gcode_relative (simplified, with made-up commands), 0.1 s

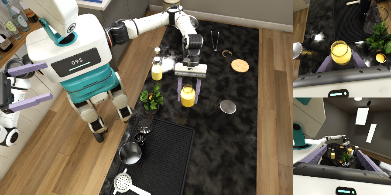R 297 -107 372, 7 99 -7, 100 -7 -4, 128. L 483 387 118, 49 -28 -82, -66 -74 -14, 65. Camera 777 64 834, -47 19 -86, 45 89 -5

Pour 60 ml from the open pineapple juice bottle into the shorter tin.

T2 G91 G1 X11.9 Y-18.6 Z5.2 A1.0 B0.2 C-2.4 S49.2
